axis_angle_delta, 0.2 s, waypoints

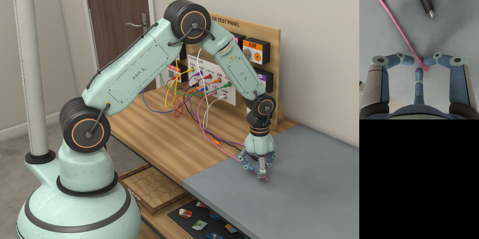R 470 -160 15, 0 0 -100, 41 -91 0, 22, tips 0 -19 133, 17 9 133, -16 9 133. Base. Camera -422 -962 828, 53 72 -45, 78 -62 -7

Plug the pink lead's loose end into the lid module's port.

position: 0.0 0.0 -1.3; rotation: 0.26 -0.60 0.75 0.2; gripper: 2.2; thumb: 0.0 0.0 0.0; index: 0.0 0.0 0.0; middle: 0.1 -0.1 0.0
base: 0.0 0.0 0.0
